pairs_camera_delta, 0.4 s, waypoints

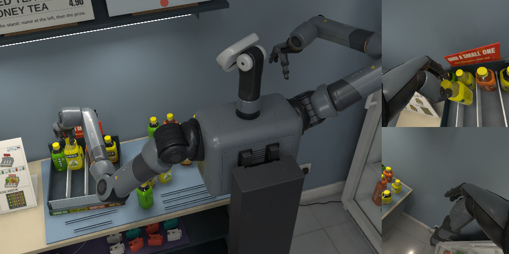R 343 -229 1728, 3 75 66, -28 -63 72, 96, tips 17 -13 122, 29 106 123, 6 107 125, -18 107 121. L -496 53 1826, 3 75 66, 69 46 -55, 19, tips 17 -30 123, 25 -66 124, 6 -65 124, -14 -43 56. Camera 1476, -3 -75 -66

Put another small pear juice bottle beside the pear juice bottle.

R: position x=+1 y=+0 z=-1 rotation rx=-0.2 ry=-0.3 rz=-0.2 thumb thumb_x=+0 thumb_y=+0 thumb_z=+0 | L: position x=+2 y=+9 z=+8 rotation rx=+0.0 ry=-0.1 rz=+0.0 grip=-14 thumb thumb_x=+4 thumb_y=-25 thumb_z=-9 index index_x=-1 index_y=+13 index_z=-4 middle middle_x=+0 middle_y=+14 middle_z=-6 ring ring_x=+0 ring_y=+0 ring_z=+0
